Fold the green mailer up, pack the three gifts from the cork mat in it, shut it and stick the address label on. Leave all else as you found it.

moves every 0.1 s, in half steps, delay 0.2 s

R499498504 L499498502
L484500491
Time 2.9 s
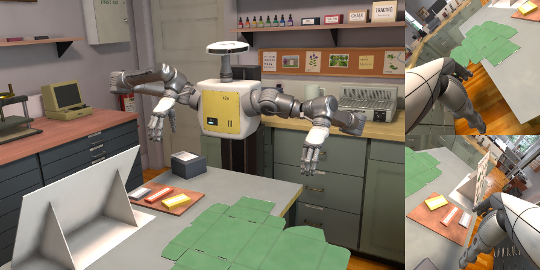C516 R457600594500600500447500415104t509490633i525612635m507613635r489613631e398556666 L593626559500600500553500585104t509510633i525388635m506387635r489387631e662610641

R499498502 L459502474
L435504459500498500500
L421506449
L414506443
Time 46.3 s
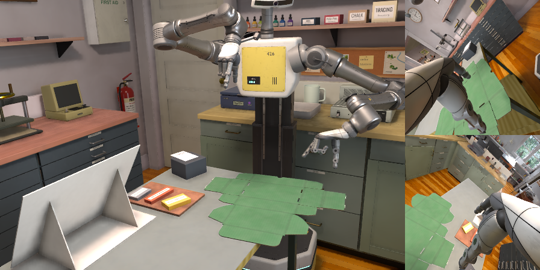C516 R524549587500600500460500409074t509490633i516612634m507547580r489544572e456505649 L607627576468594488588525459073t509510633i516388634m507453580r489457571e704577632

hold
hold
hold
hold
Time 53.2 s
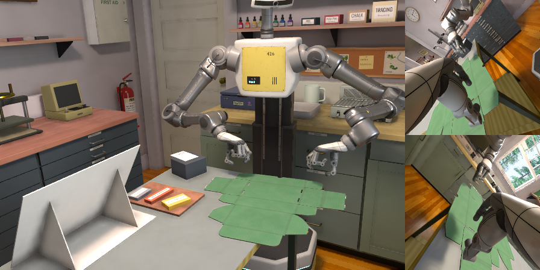C516 R530640607509594467586475455029t514518624i517580623m507547580r489544571e454607704 L607640576468594487588525459028t514481623i517420623m507453580r489457571e700585633

R502548499r500500501 L500546500t500500499i500497501m500500501r500500501
R500534500m500500501 L499534502m500500502
R499522502 L499522502t499507501
R499512504 L499512504
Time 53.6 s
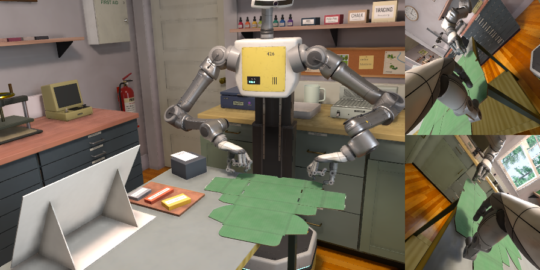C516 R531651606509594467586476455026t515521622i517580623m507547580r489544571e456610705 L607651576468594488588525459020t516475622i518424622m507453579r489457570e697590634

hold
hold
hold
R506500500t500499501 L493498504
R516500496 L486498506
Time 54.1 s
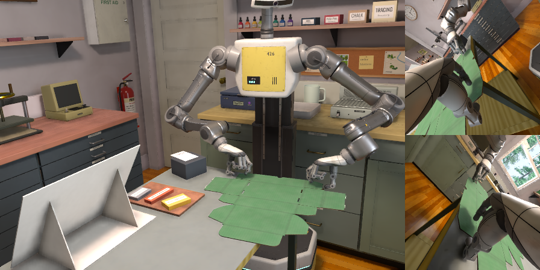C516 R531653606509594467586476455027t515521622i517581623m507547580r489544571e457611706 L607654576468594488588525459028t515480622i517419624m507453580r489457571e696592635

R518500495t500499501 L481498509
R518498495 L481498507
R511490497 L488490507
R506484500 L493482504
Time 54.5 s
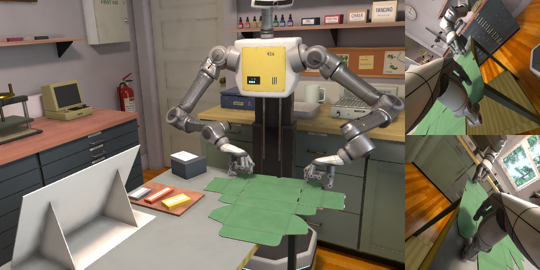C516 R533653605509594467586476455028t515519622i517581623m507547580r489544571e459612704 L604654577468594487588524459028t515481623i517419624m507453580r489457571e696592635

R502486501t501504500 L494486498t501496499
R499492502t501505499 L490492491t501495499
R498496501t501506499 L485498486t501494499
R498496501t501507499 L484498481t501494499
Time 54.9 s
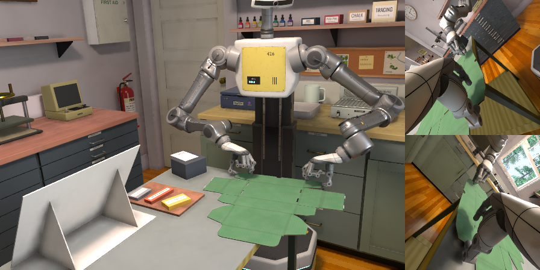C516 R534651604509594467586476455032t514516623i517581623m507547580r489544571e459612703 L603652577468594487588524459031t514483623i517419624m507453580r489457571e696592634

Rt501508499 L484498483t501493500
R499494502t502508499 L486496490
R504482501t502509498 L488484497t501493500
R508468500t502510498 L488470505t501492499
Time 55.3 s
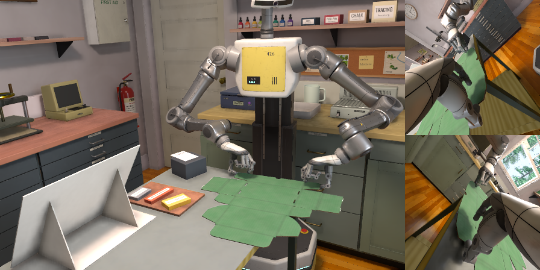C516 R534651604509594467586476455032t514516623i517581623m507547580r489544571e459611703 L600652572468594487588524459030t514483622i517419624m507453580r489457571e693593631

R513462497 L485464508
R516464494t502511498 L482466512t502491499
R521468491t502511499 L480468513t502491499
R519472493t502511499 L482472512t502491500
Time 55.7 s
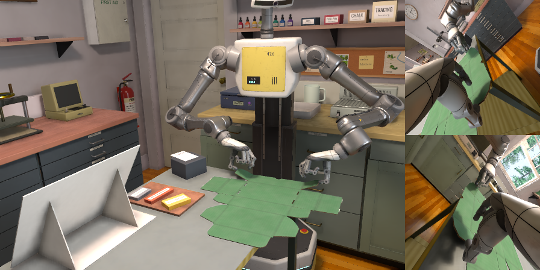C516 R535645604509594467586476455030t514517622i517581623m507547580r489544571e458611702 L598646572468594487588524459030t514482622i517419624m507453580r489457571e693592629

R496486505 L506482502t502491500
R468500518 L530494488
R456520523t500502500 L540516484t501497500
R461534522t499497501 L535532485t500503500
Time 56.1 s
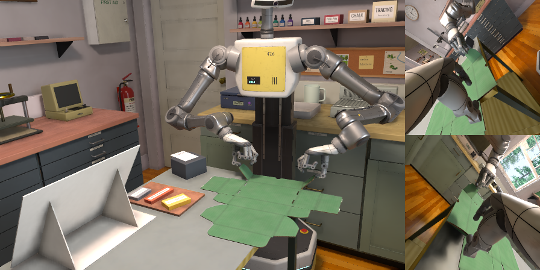C516 R535641603509594467586476455021t516527621i517581623m507547580r489544571e458610699 L598641572468594487588524459022t516474622i517419624m507453580r489457572e694590628

R478528513t499493501 L521526491t499506500
R493510504t499493501 L507508498t499507500
hold
L499498504
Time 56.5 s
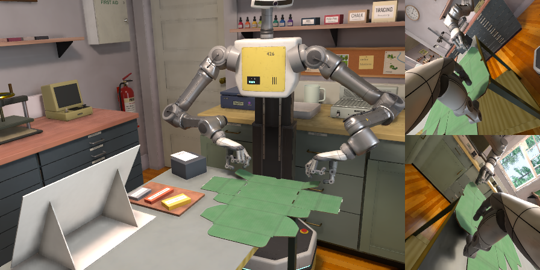C516 R529646606509594467586475455024t515524622i517581623m507547580r489544571e454608706 L604646569468594488588525459024t515477622i517419624m507453580r489457572e694590629

R499502504t500499500 L499502504
R501520502 L495520505
R504538499 L490538506
R514530494 L483530510
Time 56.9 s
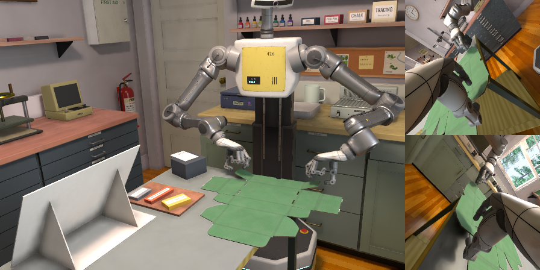C516 R529647607509594467586475455027t515521622i517581623m507547580r489544571e454608706 L604647570468594487588525459028t515480622i517419624m507453580r489457572e694590629

R524514490 L475512514
R525500490 L473498515
R523492492498500499500e520512487 L475492514
R514476496497500495500e512506493 L483478510501498504500
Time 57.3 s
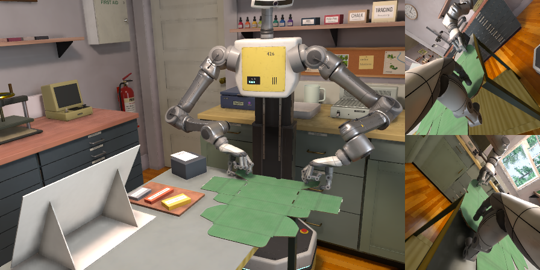C516 R533653605509594467586476455027t515520622i517581623m507547580r489544571e458611705 L600653572468594488588525459028t515480622i517419624m507453580r489457572e692594630

R509462496496502493500e504502499 L487462509502498509500
R516456494494504490500 L485454510503496511500
R525456490493504490500 L475454516505496512500
R533460486491504487500 L466460518504496514500
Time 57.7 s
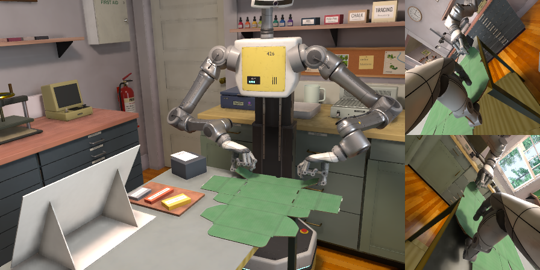C516 R536647603512593465584472454028t515520622i517581623m507547580r489544571e460612703 L596647573464593488587528460028t515480622i517419624m507453580r489457572e692594630

R538468484490504485500 L459468520505496518500t500499501e493512504
R540480482488504484500 L457480521507496521500
R541490480486506484500 L456490523506494522500
R538502482484506481500 L458502524504494522500
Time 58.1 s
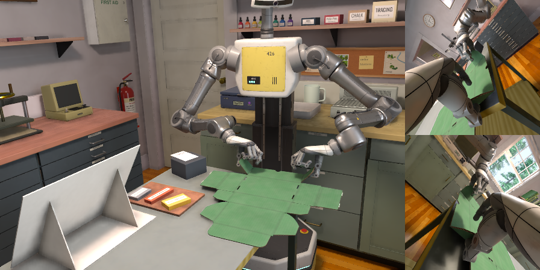C516 R544640599520589458580460454029t514519622i517581623m507547580r489544571e465616702 L589640577455589490585540464029t514481622i517419624m507453580r489457572e692595632

R537510485484506481500t501506500 L461510522504494522500t501494499
R535518487483506481500t502513500 L463518521506494524500t502487499
R528528489484508483500t502513499 L470526517504494524500t502487498
R518532495485506486500t501507499 L480530511503494519500t501492499
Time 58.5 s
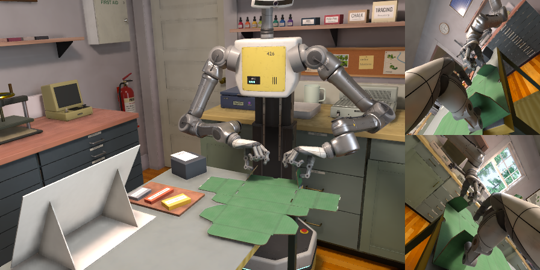C516 R552640594529581449572446456032t514516622i517581623m507547580r489544572e474621705 L580640581442581491579554470032t514484623i517419624m507453580r489457572e688602637

R511532499489504489500 L487532509502496515500t501495499
R506526500492504492500 L490528506501498511500t500498500
R504520499495502495500t500499500 L493520504500498506500t500501500
R504514501t500498501 L497510503t500502500
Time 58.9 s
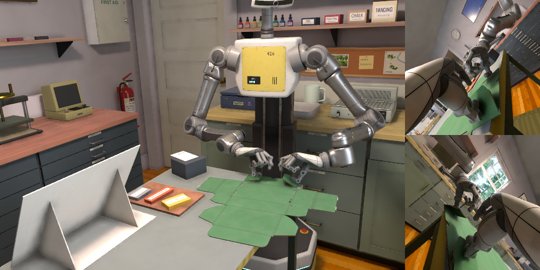C516 R556646592534573440564436459023t516525621i517581623m507547580r489544572e480625708 L576646583431572491572565474022t516474621i517419624m507453580r489457572e682611644

R504510499502500501500t500497501 L499502502501500498500t499503500
R504492499510496509500t499495501 L500484500500504485500t499504501
R500468500518492517500t499494500 L502462499497508472500t499506501
R486448506521490522500t499494500 L514446494493508465500t499505501
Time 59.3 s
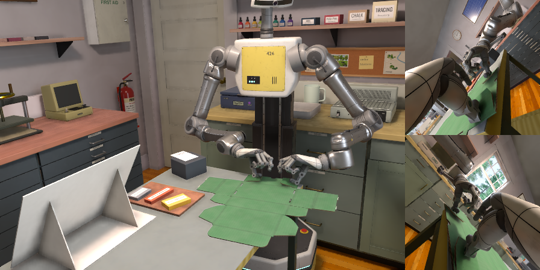C516 R556647592533573441565437458022t516526622i517581623m507547580r489544572e482626709 L575648583432573491572564474022t516475621i517419624m507453580r489457572e680612644

R470444517522490525500 L525444490493510467500
R456452523522490519500t500499500e438458460 L538452484497510472500t500501500
R442462521522490510500 L548462470505510476500
R424470512525488507500t500501500 L554470449508510477500
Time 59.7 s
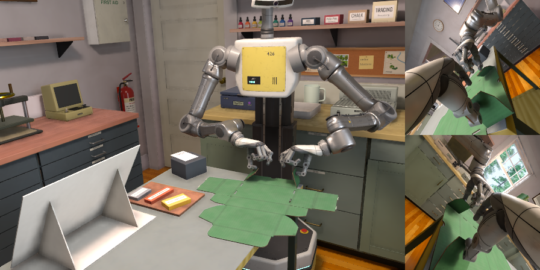C516 R552638595523586455577456455029t515519622i517581623m507547580r489544572e475621700 L580638581450586492583545466028t515480622i517419624m507453580r489457572e688600634

R409476500527488508500 L553476430511512474500
R399490491529488508500 L550490418512514472500
R396502486529486506500 L549504414512514472500
R396508486526488505500e447422467 L549510414508510477500
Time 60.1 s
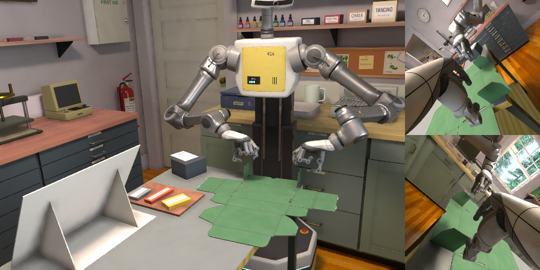C516 R536633597521594473583469454028t515520622i517581623m507547580r489544572e458607693 L592633569466594501587531462028t515480622i517419624m507453580r489457572e689589621

R398510486517492505500 L548512416507508483500
R405514490510496503500 L544514423503504488500
R415518491 L540518430
R431526493502500501500 L532526445
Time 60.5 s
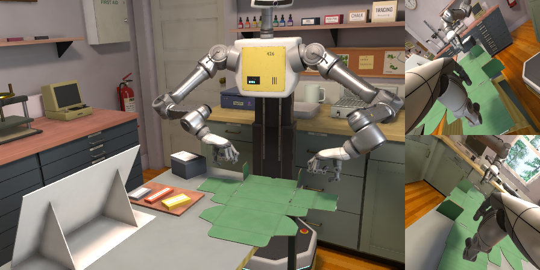C516 R514636594518598489588479457028t515520622i517581623m507547580r489544572e445591687 L603636550480598509588522457028t515480622i517419624m507453580r489457572e679583607

R450532494 L524534459
R464532496 L516536471
R475528499 L512530480
R487516501 L504516493
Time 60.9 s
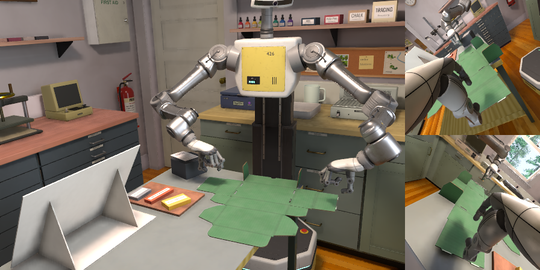C516 R501642592519598491588479457028t515520622i517581623m507547580r489544572e443588688 L610642539481598509588521457028t515480622i517419624m507453580r489457572e671582600

hold
hold
R501498504 L501498502
hold
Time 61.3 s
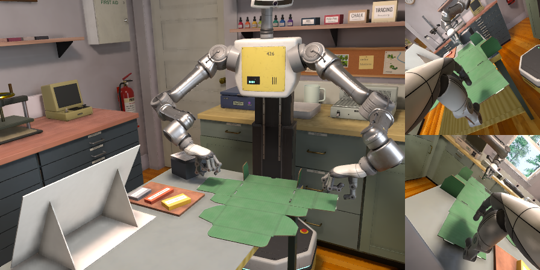C516 R498645592518598491588479456028t515520622i517581623m507547580r489544572e443589689 L611645537482598509588521457028t515480622i517419624m507453580r489457572e667582598

hold
R487510496500498500500 L492510512500498500500
R477520492500496500500 L487524523500496500500
R478524490500494500500 L487532523500494500500
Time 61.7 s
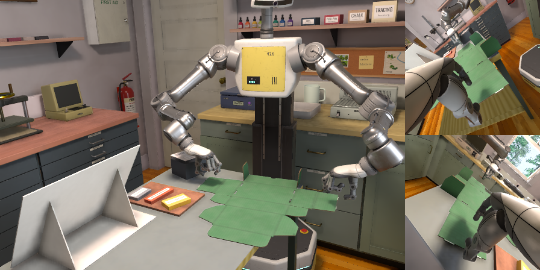C516 R498645592518598491588480457028t515520622i517581623m507547580r489544572e443589689 L611645537482598509588520457028t515480622i517419624m507453580r489457572e667582598

R485524494500494500500 L491530518
R492524498 L493524510499496502500e493508502
R500520500498498499500 L496520507
R506510500 L492510506498498499500
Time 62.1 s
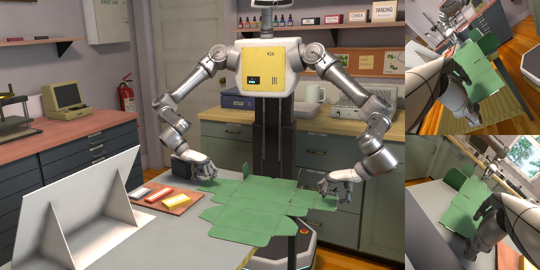C516 R494651590519598492589480460028t515520622i517581623m507547580r489544572e445590686 L608652541481598509589520460028t515480622i517419624m507453580r489457572e668586601

R513502497 L485502508
R516498496 L483498510
R516496496 L483496508
R513490497 L488488507t500499500
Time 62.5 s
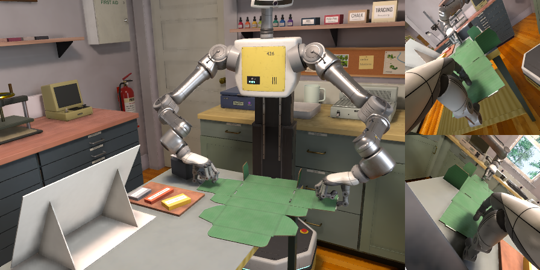C516 R496653589519598491590479461028t515520622i517581623m507547580r489544572e447591685 L606654541481598508590520461028t515480622i517419624m507453580r489457572e668587602

R510482501500500500500 L492480506t501496500
R509484507t501506500 L496482505500502500500t501493500
R510492515500504500500t501508500 L497490503502504501500
R516498525500506500500t502509499 L498496501502506501500t502491499
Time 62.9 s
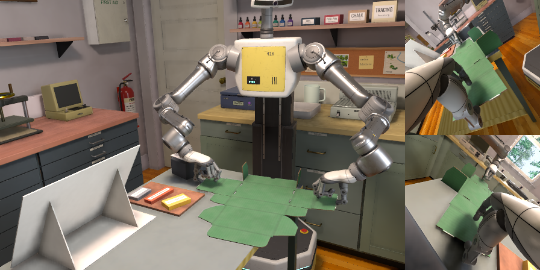C516 R498651588518598492590480461034t514514623i517581623m507547580r489544572e447591684 L605652542482598507590520461033t514485623i517419624m507453580r489457572e669587603

R519498530501508498500t502510499 L498496501499508502500
R519498528499508498500t502511498 L497496503499508502500t502490499
R517496521t502512498 L496496505500506500500t502490499
R514486510500502500500t502513498 L493486504500504500500t502489499
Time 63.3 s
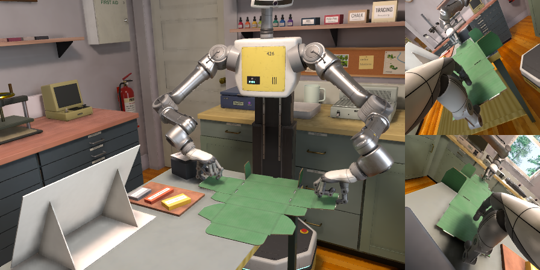C516 R500651592518598491588480457033t514515623i517581623m507547580r489544572e445592688 L605652542482598509588520458032t514484623i517419624m507453580r489457572e667586601

R512474501t503514498 L490474506t502488499
R516468496t503515498 L485468508
R518466495t503515497 L482466512t502488498
R525466492t503516497 L477466514t502488498
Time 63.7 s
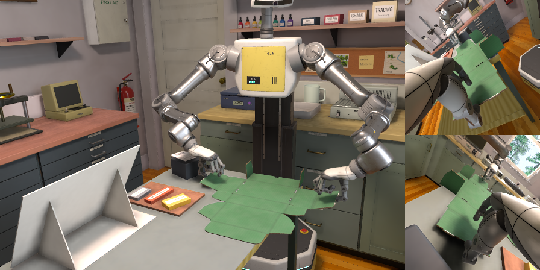C516 R502647595517598491587481455032t514516623i517581623m507547580r489544572e444592691 L605649542482598509587520455030t514482622i517419624m507453580r489457572e667585601

R527468491 L475470516
R530472488 L472474517
R525476490t501507499 L477476514t501496500
R495482505t499496501 L504482499t500499501
